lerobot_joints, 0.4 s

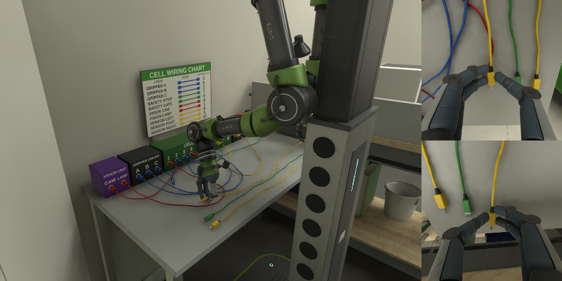R joints 53 -9 85 -31 -95 -53, 208 -476 844, 7 -4 -100, 99 7 7, 7, tips 0 -12 144, 12 12 146, -12 12 146. L joints 6 -27 98 -15 -104 -21, 206 264 844, 8 3 -100, -96 29 -7, 8, tips 0 12 144, 12 -13 146, -12 -12 146. Torso joints 826. Base. Camera -385 839 1397, 65 -66 -38, -72 -70 -2
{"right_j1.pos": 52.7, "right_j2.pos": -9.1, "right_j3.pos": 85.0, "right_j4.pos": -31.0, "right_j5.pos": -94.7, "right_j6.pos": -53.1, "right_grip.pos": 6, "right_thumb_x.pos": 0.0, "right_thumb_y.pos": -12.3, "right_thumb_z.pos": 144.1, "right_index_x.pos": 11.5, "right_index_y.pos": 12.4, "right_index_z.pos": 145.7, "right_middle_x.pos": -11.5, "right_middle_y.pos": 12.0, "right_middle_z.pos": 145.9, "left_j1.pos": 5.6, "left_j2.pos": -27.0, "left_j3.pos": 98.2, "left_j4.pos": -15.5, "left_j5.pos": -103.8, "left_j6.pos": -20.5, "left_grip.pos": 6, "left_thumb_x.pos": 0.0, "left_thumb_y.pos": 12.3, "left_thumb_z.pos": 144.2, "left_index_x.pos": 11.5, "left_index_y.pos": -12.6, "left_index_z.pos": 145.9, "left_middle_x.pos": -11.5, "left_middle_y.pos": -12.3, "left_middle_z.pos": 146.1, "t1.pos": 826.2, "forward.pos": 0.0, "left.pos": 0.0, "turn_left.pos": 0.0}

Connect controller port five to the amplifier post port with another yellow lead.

{"right_j1.pos": 39.3, "right_j2.pos": -5.9, "right_j3.pos": 85.9, "right_j4.pos": -31.9, "right_j5.pos": -96.4, "right_j6.pos": -59.0, "right_grip.pos": 0, "right_thumb_x.pos": 0.0, "right_thumb_y.pos": -6.6, "right_thumb_z.pos": 141.9, "right_index_x.pos": 11.5, "right_index_y.pos": 7.3, "right_index_z.pos": 143.7, "right_middle_x.pos": -11.5, "right_middle_y.pos": 5.9, "right_middle_z.pos": 143.7, "left_j1.pos": -4.0, "left_j2.pos": -17.4, "left_j3.pos": 96.2, "left_j4.pos": -18.0, "left_j5.pos": -109.5, "left_j6.pos": -26.6, "left_grip.pos": 0, "left_thumb_x.pos": 0.0, "left_thumb_y.pos": 6.6, "left_thumb_z.pos": 142.1, "left_index_x.pos": 11.5, "left_index_y.pos": -7.4, "left_index_z.pos": 143.9, "left_middle_x.pos": -11.5, "left_middle_y.pos": -7.3, "left_middle_z.pos": 144.1, "t1.pos": 826.2, "forward.pos": 0.0, "left.pos": 0.1, "turn_left.pos": 0.0}
